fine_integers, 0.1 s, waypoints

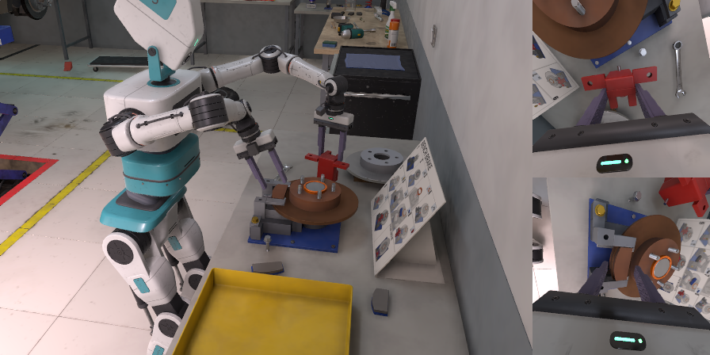R 425 15 143, 42 4 -91, 90 9 42, 62. L 569 251 148, -1 0 -100, -96 27 1, 64. Base. Camera 797 -1351 909, -25 85 -47, 96 28 0
42487,1535,14325,18892,20806,4643,6179,56898,25117,14756,18983,-24966,-155,6392,0,0,0

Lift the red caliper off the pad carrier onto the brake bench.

42412,1409,14396,18901,20838,4587,6179,60842,24530,11809,20954,-24797,-1455,5385,-4,-1,0
